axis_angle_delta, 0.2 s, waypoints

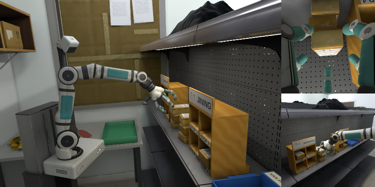R 580 336 152, 60 30 -74, 35 74 58, 93, tips 0 -55 147, 52 -17 147, 32 44 147, -32 44 147, -52 -17 146. Base. Camera 786 -820 479, -31 93 -21, 95 31 -6

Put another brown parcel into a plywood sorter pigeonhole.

position: 0.9 -0.1 -0.9; rotation: -0.04 0.03 1.00 1.5; gripper: 9.3; index: 0.0 0.0 0.0; middle: 0.0 0.0 0.0; ring: 0.0 0.0 0.0; little: 0.0 0.0 0.0
base: 0.0 0.0 0.0
